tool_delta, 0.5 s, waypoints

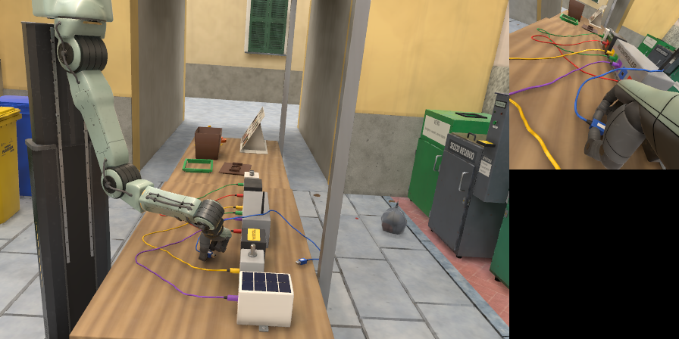R -111 688 1221, -19 98 11, 37 -3 93, 3, tips 21 40 128, 24 71 131, 8 54 76, -14 52 67. Base. Camera 697, 2 29 96, 100 -7 0

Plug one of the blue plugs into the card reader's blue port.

R484501507500499500497t505522488i504480487m500500500r500499501 B500500500
